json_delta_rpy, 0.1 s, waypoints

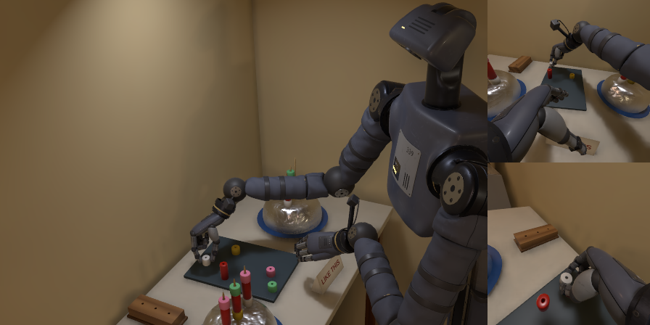R 599 -280 871, 3 41 -91, 100 -8 0, 10, tips 15 28 124, 16 62 126, 6 44 69, -10 41 61, -22 40 55. L 271 -197 926, -15 -65 -75, -98 22 0, 96, tips 15 12 123, 21 -106 124, 4 -106 125, -13 -107 122, -28 -104 102. Camera 559 1065 1907, -6 -88 -48, -99 11 -7

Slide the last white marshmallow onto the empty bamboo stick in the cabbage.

{"right": {"position": {"x": -11.6, "y": -10.7, "z": 21.2}, "rotation": {"roll": -0.2, "pitch": -0.2, "yaw": 0.6}, "grip": 0.00, "thumb": {"thumb_x": 0.3, "thumb_y": 4.5, "thumb_z": -0.9}, "index": {"index_x": 0.6, "index_y": -4.6, "index_z": -1.1}, "middle": {"middle_x": -0.1, "middle_y": 0.0, "middle_z": 0.5}, "ring": {"ring_x": -0.1, "ring_y": 0.2, "ring_z": 0.6}, "little": {"little_x": 0.3, "little_y": 0.0, "little_z": 0.0}}, "left": {"position": {"x": -0.3, "y": -0.4, "z": 0.0}}}
